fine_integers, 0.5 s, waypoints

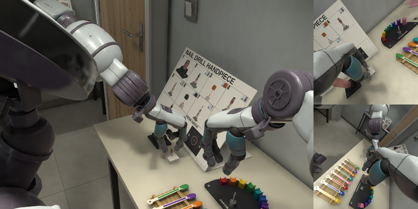R 544 -65 196, 1 -1 -100, 0 100 -1, 17, tips 21 39 153, 34 77 155, 9 77 154. L 585 181 54, 3 -1 -100, -94 34 -3, 7, tips 21 -38 153, 23 -77 155, 9 -54 93. Camera 155 -376 628, 48 72 -51, 84 -55 1
54352,-6451,19605,-64,31346,-93,1715,2130,3943,15330,3389,7681,15454,863,7716,15445,58506,18105,5427,-17990,25549,-457,718,2104,-3835,15344,2346,-7737,15467,866,-5448,9328

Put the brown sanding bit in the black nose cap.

54312,-6435,19634,-66,31345,-86,1738,2140,3920,15335,3392,7757,15457,861,7757,15445,58471,18021,4827,-17970,25539,-507,541,2104,-4135,15344,2346,-7637,15467,783,-5463,9263
